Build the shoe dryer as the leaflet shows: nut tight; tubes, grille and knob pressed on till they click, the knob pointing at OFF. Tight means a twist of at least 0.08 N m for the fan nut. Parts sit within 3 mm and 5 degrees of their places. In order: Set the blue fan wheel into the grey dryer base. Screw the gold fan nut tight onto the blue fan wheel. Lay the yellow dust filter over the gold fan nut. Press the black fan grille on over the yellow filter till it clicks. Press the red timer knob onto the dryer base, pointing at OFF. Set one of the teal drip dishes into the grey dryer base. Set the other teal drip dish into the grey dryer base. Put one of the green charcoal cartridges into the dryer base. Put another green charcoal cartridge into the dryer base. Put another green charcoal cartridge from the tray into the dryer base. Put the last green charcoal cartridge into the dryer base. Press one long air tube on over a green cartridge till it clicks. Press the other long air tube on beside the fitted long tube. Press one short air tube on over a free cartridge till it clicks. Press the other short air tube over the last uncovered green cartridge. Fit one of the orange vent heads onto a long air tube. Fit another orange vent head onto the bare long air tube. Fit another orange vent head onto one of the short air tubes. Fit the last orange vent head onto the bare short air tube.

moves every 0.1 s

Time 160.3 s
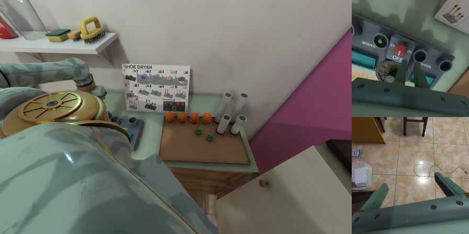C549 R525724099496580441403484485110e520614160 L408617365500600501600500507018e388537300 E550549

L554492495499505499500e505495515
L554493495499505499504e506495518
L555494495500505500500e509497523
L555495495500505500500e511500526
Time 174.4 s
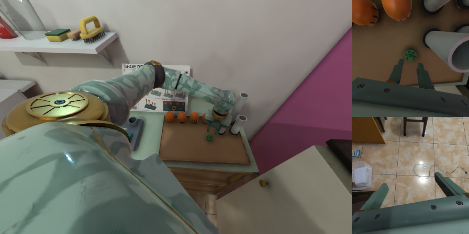C549 R525724099496580441403484485110e519614161 L551636343500600500592500460032e482561351 E550549

hold
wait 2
L499508501500501499500
L499516502
L499520501
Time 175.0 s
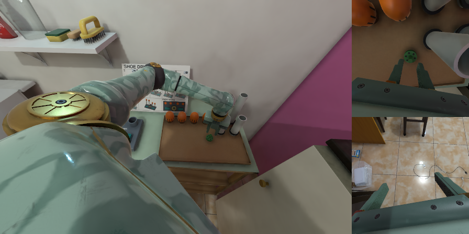C549 R525724099496580441403484485110e519614161 L551640343500600500591500459032e482563351 E550549

L500518500
L500511499
L500504500
hold
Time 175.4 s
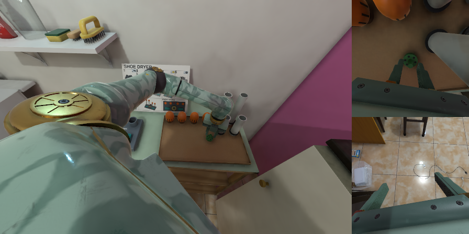C549 R525724099496580441403484485110e519614161 L551645343500600500591500459032e483566350 E550549

hold
L500499500500500500468
hold
hold
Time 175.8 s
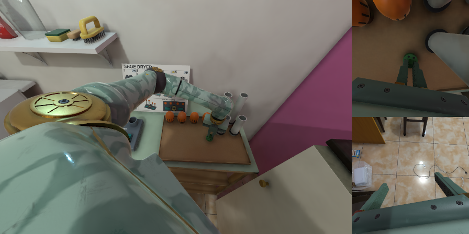C549 R525724099496580441403484485110e519614161 L551645343500600500591500459012e483566350 E550549

hold
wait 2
L499491500
L496483500500499500500
L480481504500497500500
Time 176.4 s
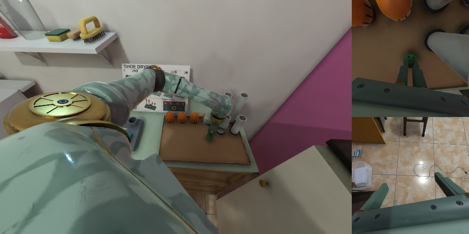C549 R525724099496580441403484485110e519614160 L550641343501600500592499460012e482564351 E550549

L463485507500495500500
L450489509499494500500
L447490509499494500500
L447491509500493501500
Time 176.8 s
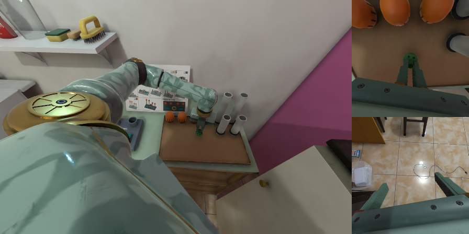C549 R525724099496580441403484485110e519614160 L532636347501600500594499467012e463559354 E550549

L446491509500493501500
L446491509500493501500
L445491510500493501500
L446492510500494501500
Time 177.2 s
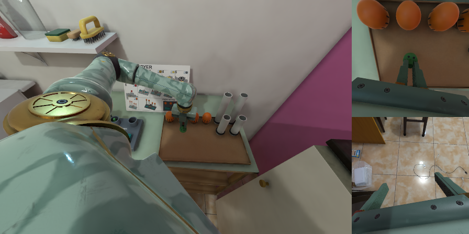C549 R525724099496580441403484485110e519614160 L510632351501600500597499477012e442554352 E550549

L446491510500494500500
L447491510500493500500
L446491510500493501500
L447491509499493501500
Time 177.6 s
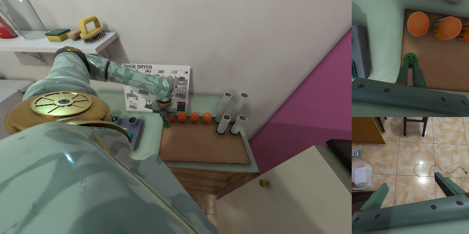C549 R525724099496580441403484485110e519614161 L488629355501600501599499486012e421547344 E550549

L447491509500493501500
L448491510500493500500
L447491510500494500500e466486467
L447491510500494501500
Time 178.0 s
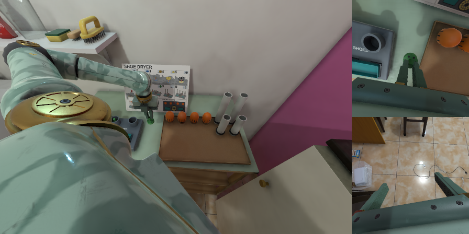C549 R525724099496580441403484485110e520614161 L465625359501600500600499495012e406540331 E550549

L448492509500493501500
L450494509500493501500
L455497508500494500500
L469505506500496500500
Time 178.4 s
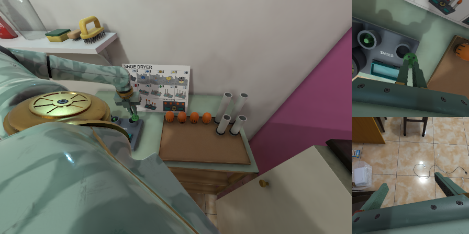C549 R525724099496580441403484485110e520614161 L445623363501600500600499505012e397535319 E550549

L483511503e498503497
L494509502e500505501
hold
L500500499
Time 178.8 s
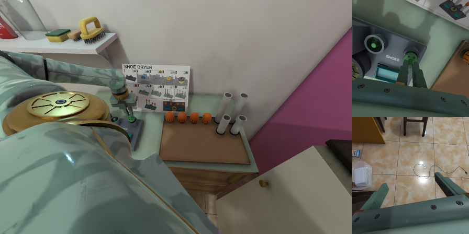C549 R525724099496580441403484485110e521614160 L440627364500600500600500506012e396536318 E550549

hold
L500500500
L501500501
L502501501501500500500
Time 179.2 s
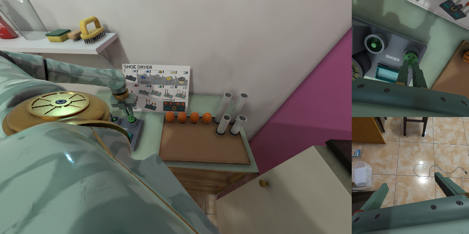C549 R525724099496580441403484485110e521614160 L440627364500600500600500506012e396536318 E550549

L502503500
L501505500
L500505500
L500505500
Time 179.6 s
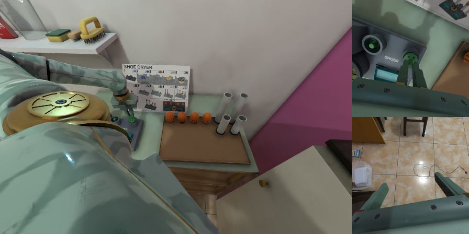C549 R525724099496580441403484485110e521614160 L441628364500600501600500506012e397537319 E550549

L500505500
L500505500
L500505500
L500506499
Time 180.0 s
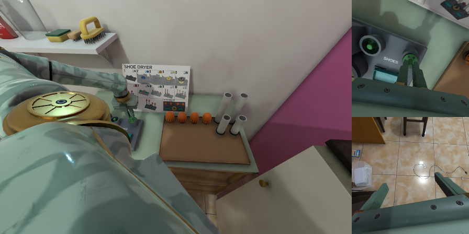C549 R525724099496580441403484485110e521614160 L441631364500600501600500506012e398537320 E550549

L500506499
L500505500
L500505500
L500505500
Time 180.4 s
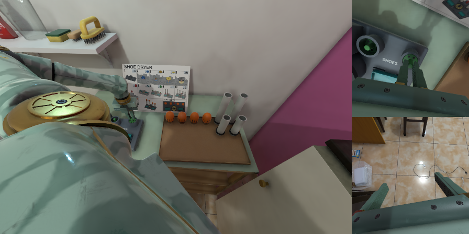C549 R525724099496580441403484485110e521614160 L441633364500600501600500506012e398538321 E550549

L500505500
L500505500
L500506500
L500506500
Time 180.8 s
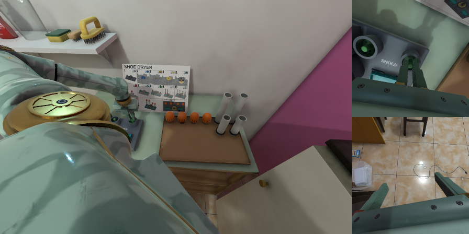C549 R525724099496580441403484485110e521614160 L441636364500600501600500506012e399538323 E550549

L500505500
L500505500
L500505499
L500505499
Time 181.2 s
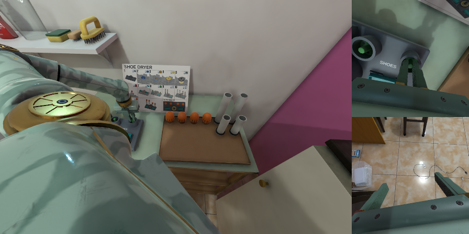C549 R525725099496580441403484485110e521614161 L441638364500600502600500506012e400539324 E550549

L500505499
L500500500
hold
hold
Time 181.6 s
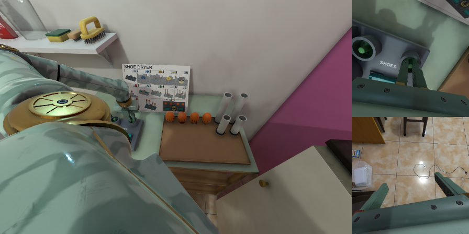C549 R525724099496580441403484485110e521614160 L441638364500600501600500506012e400538323 E550549

hold
hold
hold
L500500500500500500510
L500500499500500500503
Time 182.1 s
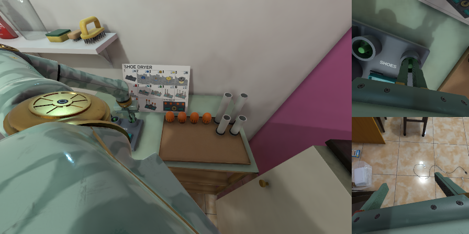C549 R525724099496580441403484485110e521614160 L441638364500600501600500506014e400538324 E550549

L500499499
L501492500
L505484501500500500503
L519478501500502500500
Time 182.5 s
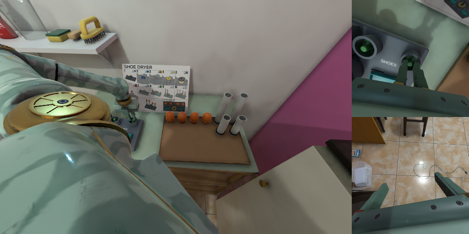C549 R525724099496580441403484485110e521614160 L442634364500600501600500506017e399538323 E550549

L534477502500504501505
L544477504500505501500
L548477504500506500503
L549477504499506500500
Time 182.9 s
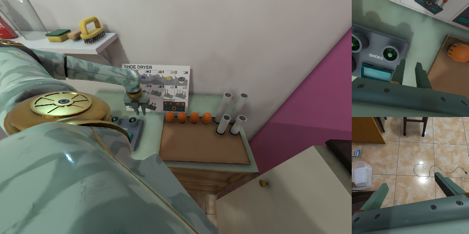C549 R525724099496580441403484485110e521614160 L458625365500600502600500499025e404539329 E550549

L548478504499506500504
L549478504500506500500
L549479504500506500504
L550479504500506500500
